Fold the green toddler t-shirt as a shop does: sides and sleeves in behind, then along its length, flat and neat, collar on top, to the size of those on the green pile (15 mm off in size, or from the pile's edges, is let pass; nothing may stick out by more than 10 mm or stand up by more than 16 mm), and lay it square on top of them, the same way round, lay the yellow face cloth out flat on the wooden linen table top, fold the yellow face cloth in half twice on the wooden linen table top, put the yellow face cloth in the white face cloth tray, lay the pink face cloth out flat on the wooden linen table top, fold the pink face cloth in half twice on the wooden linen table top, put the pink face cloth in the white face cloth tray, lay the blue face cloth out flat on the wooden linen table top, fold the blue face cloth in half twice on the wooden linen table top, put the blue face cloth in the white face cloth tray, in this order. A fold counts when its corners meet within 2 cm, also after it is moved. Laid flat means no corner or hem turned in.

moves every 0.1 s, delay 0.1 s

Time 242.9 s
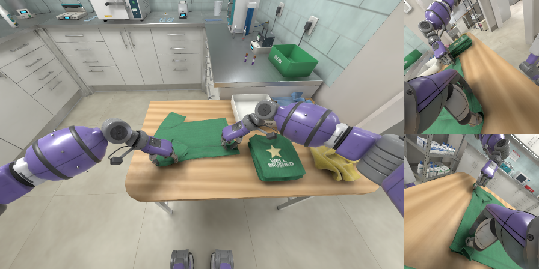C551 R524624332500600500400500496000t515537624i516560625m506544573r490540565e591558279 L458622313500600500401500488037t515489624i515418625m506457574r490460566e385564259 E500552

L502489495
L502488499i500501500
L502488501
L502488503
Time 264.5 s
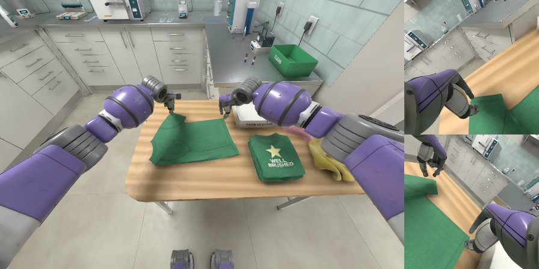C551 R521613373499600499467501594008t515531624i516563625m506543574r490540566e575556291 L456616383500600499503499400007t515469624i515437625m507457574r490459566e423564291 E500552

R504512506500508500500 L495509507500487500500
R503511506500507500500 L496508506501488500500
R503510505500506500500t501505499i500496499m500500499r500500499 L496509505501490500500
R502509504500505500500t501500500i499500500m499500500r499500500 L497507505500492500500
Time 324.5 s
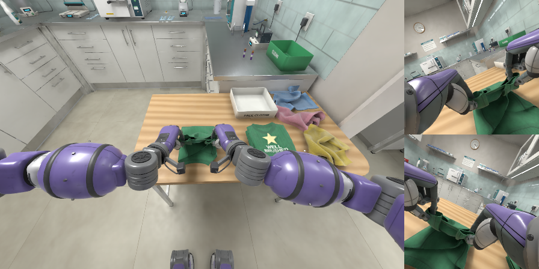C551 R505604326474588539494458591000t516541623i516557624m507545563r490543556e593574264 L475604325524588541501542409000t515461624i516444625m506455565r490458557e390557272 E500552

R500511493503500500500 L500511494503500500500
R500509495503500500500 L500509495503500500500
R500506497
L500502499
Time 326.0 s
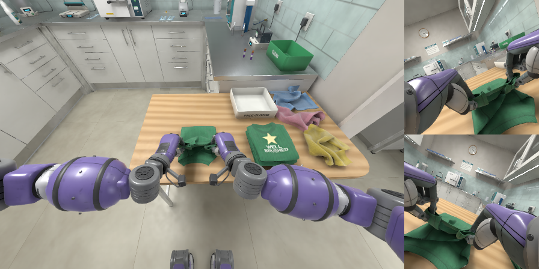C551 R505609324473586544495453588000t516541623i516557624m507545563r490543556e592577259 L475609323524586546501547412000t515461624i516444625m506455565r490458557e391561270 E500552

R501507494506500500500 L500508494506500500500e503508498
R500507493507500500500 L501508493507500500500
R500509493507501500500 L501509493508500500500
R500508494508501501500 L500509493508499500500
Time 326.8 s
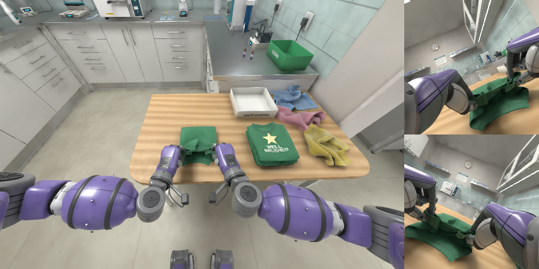C551 R506615320474576560497437578000t516541623i516557624m507545563r490543556e591582252 L475615319522575562503563422000t515461624i516444625m506455565r490458557e393569266 E500552

R500503499 L500503499
hold
hold
L500500500
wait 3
R500500498501501500500 L500501498501500500500
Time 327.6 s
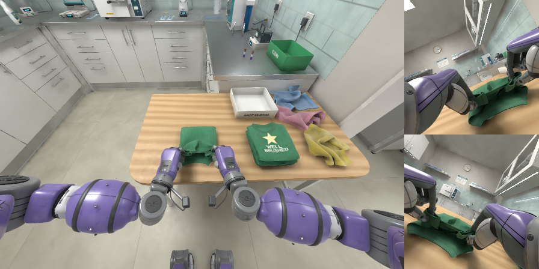C551 R505616319474574562497435576000t516541623i516557624m507545563r490543556e591583250 L475616318522573565503566425000t515461624i516444625m506455565r490458557e395571265 E500552

R500501496503501500500 L500501496502500500500
R500501495503500501500 L500502495503500500500
R500501496503500501500 L500501496503500500500
Lt500497499i500504499m500500502r500500502
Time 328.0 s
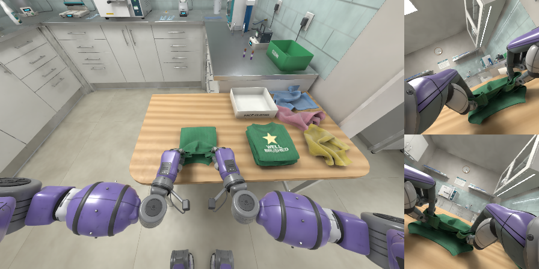C551 R506616318474571565498432574000t516541623i516557624m507545563r490543556e591584249 L475616317522571567503568427000t515461624i516444625m506455565r490458557e395572265 E500552

R500501498 L500501499t500502500i500499500m500501505r500501505
Rt500505499i501492498m499500502r500499502 L500501499t500504500i500497500m500501507r500501506
Rt499498501i500498500m499499504r500499505 Lt500505500m500501506r500501506
Rt499494502i500502501m499499510r500496507 L500500499r500501504
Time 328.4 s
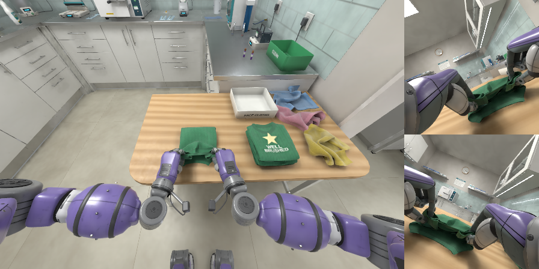C551 R506616317474571566498432573000t516541623i516557625m506544565r490542558e591584248 L475617316522571567503568427000t515464624i516442625m506456572r490459564e395573264 E500552

Rt499491501i499505501m500499506r500498507 Lt500504500i499497500m500500502
Rt499492501r500499506
R500500499t500496500m500500502
Ri500501500
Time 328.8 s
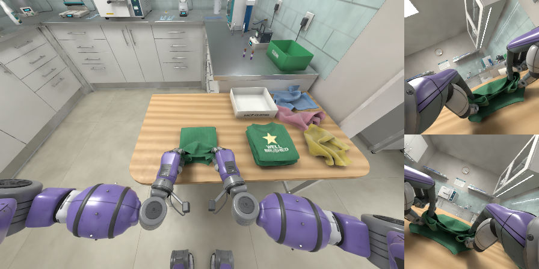C551 R506616317474571566498432573005t515532624i515561626m506543571r490540566e591584248 L475617316522571567503568427005t515468624i516440625m506456574r490460566e395573264 E500552

Rm500500502 L500500499
R500500497m500500502 L500499497
R500499494 L500499494t500498500i500502500
R500499492499500500500 L500499492499500500500t501493498i501506498m500500497r500499498
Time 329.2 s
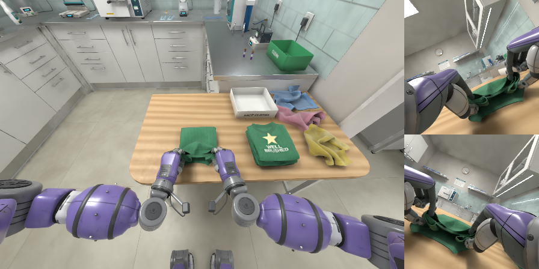C551 R506616316474571566498432573005t515532624i516561626m506543574r490540566e591584248 L475616315522571567503568427005t515468624i516439625m506456574r490460566e395573264 E500552

R500499492 L500499492t501492498i501508498r500500497
R500499493 L500499492i501505499m500500497r500500497
R500499493499500500500 L501499492t500498500i500501500m500500497r500500497
R501499492 L501499492499500500500m500500497r500500497e500499501
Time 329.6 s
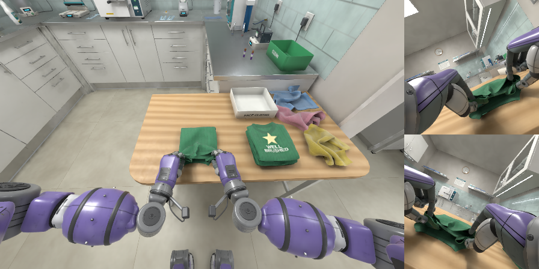C551 R506615313474571565498432574005t515532624i516561626m506543574r490540566e591584246 L475616312522571567503568426000t516462623i517445624m506456570r490460562e394573262 E500552

R501499492499500499500 L501499493t500501500i500499500
R501496494496500499500 L500496495496500500500t500502501i500498501m500501500r500500501
R500494495492500500500t500499500i500501500 L499494495492500500500t499505501i499495501m500501503r500500503
R501491496490500500500 L499491495490500500500t499506501i499493501m500500505r500500505
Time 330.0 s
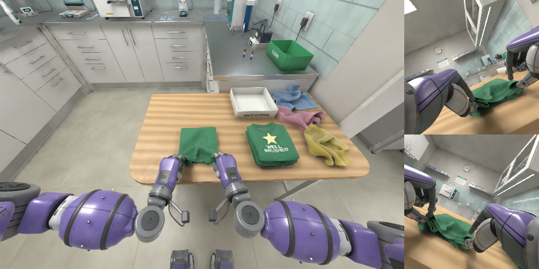C551 R506615310474574562498435576005t515532624i516561626m506543574r490540566e592584245 L475615309522574564503565424000t516463623i516444624m506457569r490460561e394573262 E500552

R501492495490500500500t500498500i499502500 L499492495490500500500t500505501r500500504
R501492496491500500500 L499492496490500499500t500504501i499496501
R501492495491500500500 L500492496491500499500m500500501
R500495497494500499500 L500495497494500500500t500501500
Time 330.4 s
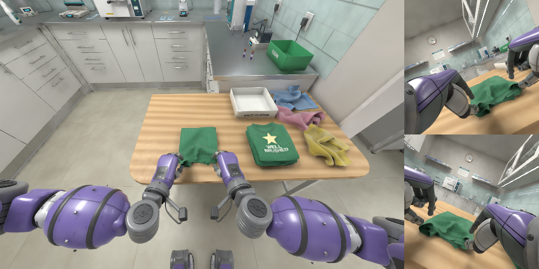C551 R506612308474582551498447584008t515530624i515563626m506543574r490540566e594582247 L475612307522582552503553415007t515469624i515437626m506456574r490460566e391570263 E500552

hold
hold
hold
R500504502504500500500t500499500i500501500e500500500 L501504501504500500500t500501500i500499500
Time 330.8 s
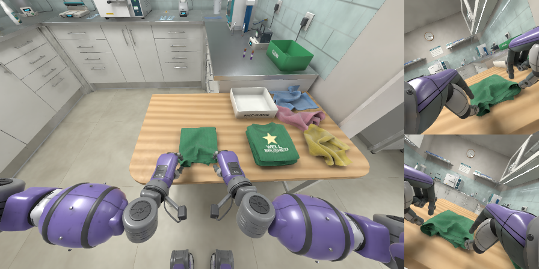C551 R506611307475584548498450586008t515530624i515563626m506544574r490540566e594582248 L475611306522584549503550413008t515470624i515437626m506457574r490460566e391568263 E500552

R501508504508500500500t500498500i500502500e499502498 L501508502508500501500t500502500i500498500
R501510505510500499500e497504495 L501511502510500502500
R501511506510501499500t501498500i500503500e496506494 L501511502510499502500
R500511506510501499500 L502511502510499501500t500502500i500498500
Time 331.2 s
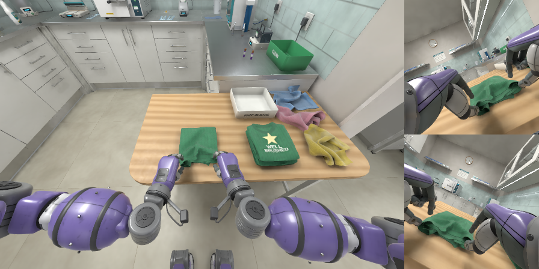C551 R507614309476579557497441581010t515528624i515565626m506544574r490540566e593582247 L475614307521579558502559419011t515471624i515435626m506456574r490460566e392571262 E500552

R500510506509501499500t500499500 L501511503509499501500
R500507507 L501507505506500501500t500501500
R501504509502500500500 L500504507e503500505
R501502510 L500502509
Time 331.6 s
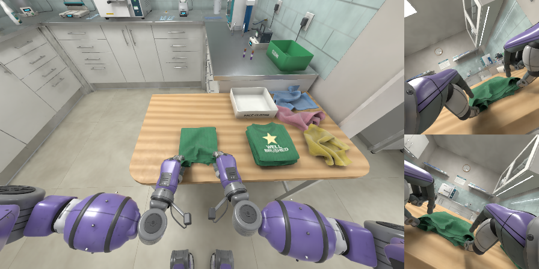C551 R507617312477573565497433574012t515527624i515566626m506544574r490540566e591585245 L475618309519573566502567426013t515473624i515434626m506456574r490460566e395575261 E500552

R501501510 L500501509
R500500509 L501500508
R500500507 L500500507
R500500506 L500500506
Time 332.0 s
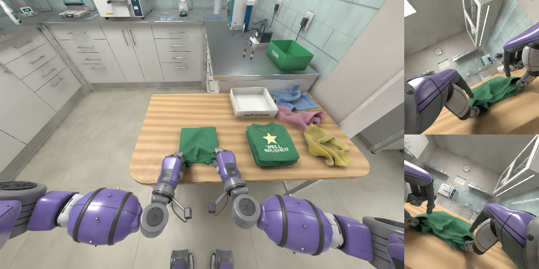C551 R507617316477573565497433574012t515527624i515566626m506544574r490540566e591584247 L476618312519573566502567426013t515473624i515434626m506456574r490460566e396574263 E500552

R500499506 L500500506
R499499506 L500500506
R499499506 L500499506
R499499506 L500499506
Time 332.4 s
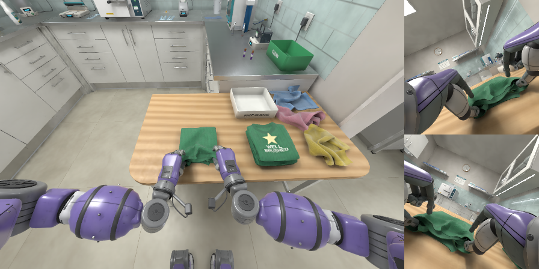C551 R507617319477573565497433574012t515527624i515566626m506544574r490540566e590584248 L476618315519573566502567426013t515473624i515434626m506456574r490460566e396574264 E500552

R500499505 L500499506
hold
R500500501
hold
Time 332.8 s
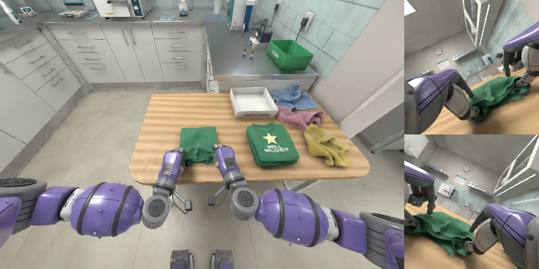C551 R507617320477573565497433574012t515527624i515566626m506544574r490540566e590584249 L476618317519573566502567426013t515473624i515434626m506456574r490460566e396573265 E500552

hold
Rt500502500i500497500 L500501500t500497499i500504499
R500501499t501507499i501493499m500500498r500500498 L500502499t501493499i501508498m500500498r500500498
Rt501511498i501489497m500500497r500500497 Lt500499500i500501500m499500500r500500501
R500502498t501512497i501489496m500500497r500500497 L500501498t500498500i500502500r500500499
R501502498i501492498m500500497r500500497 L500501498t500494499i500506499m500500498r500500498
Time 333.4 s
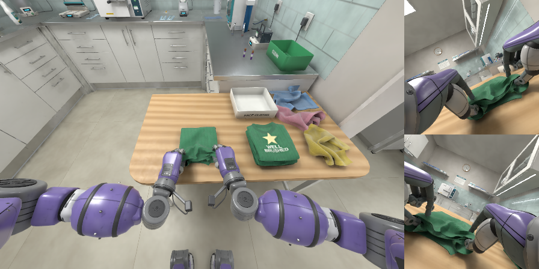C551 R507617320477573565497433574003t516533623i516560624m506544573r490540565e590584249 L476618317519573566502567426006t515469624i516439625m506456573r490460565e396574265 E500552

R501502498m500500497r500500497 L500502498t501490497i501510497m501500497
Rm500500497r500500497 Lt501491497i501509497m501500497r500500497
R500501499t500505499i500496499m500500497r500500497 L500501499t501494498i501506498m500500497r500500497
R500502498m500500497r500501497 L500501498m500500497
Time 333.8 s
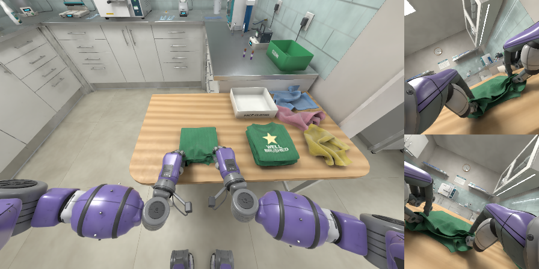C551 R507618319477573565497433574000t516538622i517554623m506544569r490540561e590585248 L476619316519573566502567426000t516462622i517445623m507456571r490460563e396574264 E500552

Rt500506499i500495499m500500497r500501497 L500502498m500500497r500500497
R500501498i501495498m500500497 L500502498t500495499m500500497
R500501499t501507498i501494498r500501498 Lm500500497r500499497
Rm500501498 L500501499m500500497
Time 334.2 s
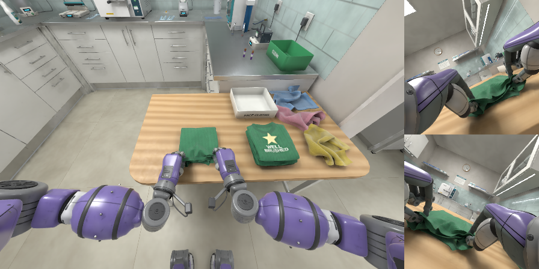C551 R507618319477573565497433574000t516539623i517554624m507544565r490541557e590585248 L476619315519573566502567426000t516462622i517446623m507456567r490460559e396574264 E500552

Rr500501499 Lt500494499i501505499m500500497r500499498
Rr500501499 Lm500499498r500499498
Li501506498m500499498
Rr500501500 Lt500493498i501507498r500499499
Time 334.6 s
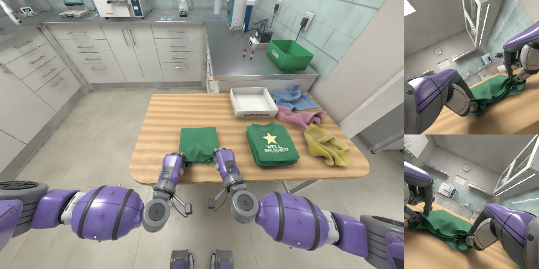C551 R507618319477573565497433574000t516539623i517554624m507545563r490543556e590585248 L476620315519573566502567426000t516462623i517445624m507456564r490458556e397574264 E500552

hold
Lr500499500
Lt500492497i501508497
L500499500
R500498500 L500498500
R499497500e501497504 L500496500
R500495500499500500500 L500494501499500500500
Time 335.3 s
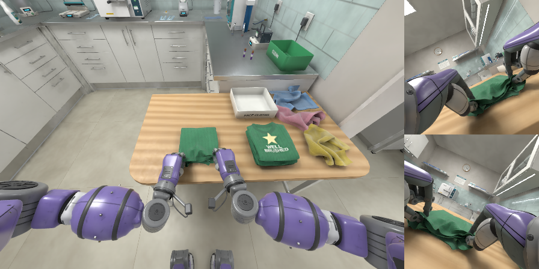C551 R507618319477573565497433574000t516539623i517554624m507545563r490543556e590585248 L476619315519573566502567426000t516462623i516446624m507455563r490457556e396574264 E500552

R500494501 L499493502498499500500
R500494502498500500500 L499493503e498495505
R500493502498500500500 L500493503498500500500
R500493502498500500500 L500493504498500500500
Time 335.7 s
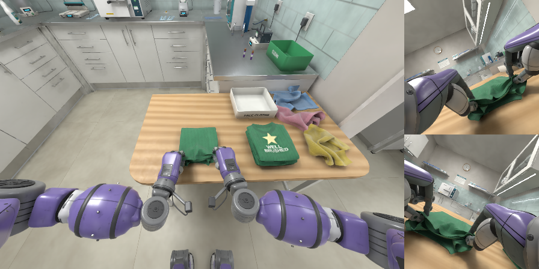C551 R507616319477574564497434575000t516539623i517554624m507545563r490543556e591584249 L475617316519574565503566425000t516462623i516446624m507455563r490457556e396573264 E500552

R500493503498500500500 L500493504498500500500
R500494504498500500500 L499493506498500500500
R500494505498500500500 L499494507498500500500
R500495506498500500500 L499496507498500500500
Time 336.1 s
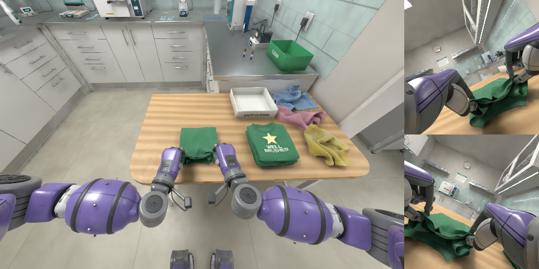C551 R507613320477575561497437577000t516539623i517554624m507545563r490543556e591583251 L475614317519576563503563423000t516462623i516446624m507455563r490457556e395571266 E500552

R501496506 L499498507
R501499505499500500500 L499500507
R500502504 L499502506
R500503503 L499503505
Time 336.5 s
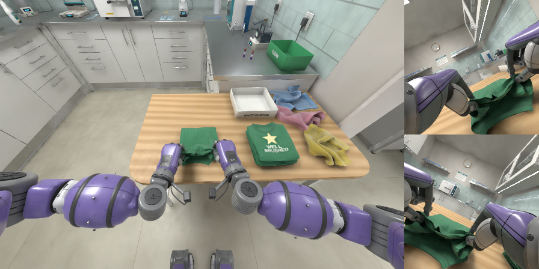C551 R507612322477577560497438578000t516539623i517554624m507545563r490543556e591582252 L475613320519577561503562422000t516462623i516446624m507455563r490457556e394569267 E500552

R500503503 L499503504
R500502502
hold
hold
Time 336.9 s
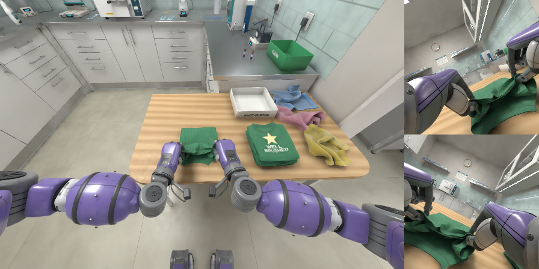C551 R507613323477577560497438579000t516539623i517554624m507545563r490543556e591582253 L474614322519577561503562422000t516462623i516446624m507455563r490457556e394569267 E500552

hold
hold
hold
R499501499
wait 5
R500495504498500500500 L500496504498500500500
R500491507496500500500 L500491507496500499500
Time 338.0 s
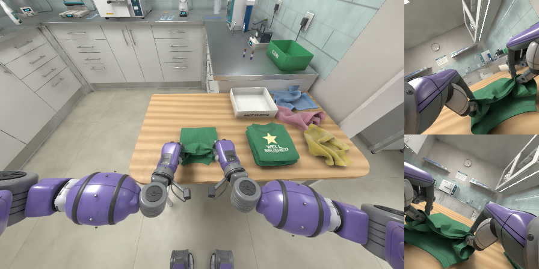C551 R507613323477577560497438579000t516539623i517554624m507545563r490543556e591582252 L475614322519577561503562422000t516462623i516446624m507455563r490457556e395569267 E500552

R501486510495500500500 L500486510494500499500e496486508
R500485512494500500500 L499485512493500499500e496484510
R500484514493500500500 L499483514493501499500
R500484516492500500500 L499483515492501499500
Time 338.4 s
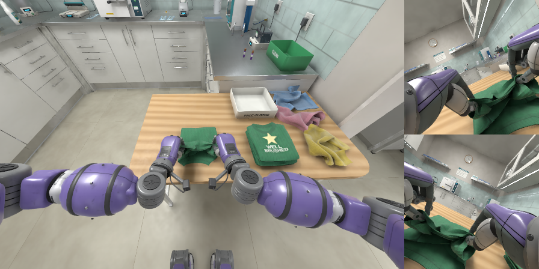C551 R507609327477581554498443582000t516539623i517554624m507545563r490543556e591580257 L475610325520581556503556417000t516462623i516446624m507455563r490457556e393565270 E500552

R500482517491500500500e501484522 L499481517492500499500
R500482518491499500500 L500481518491500499500
R500482520491499500500 L500481520490501499500
R500483520490500501500 L499482520490501499500
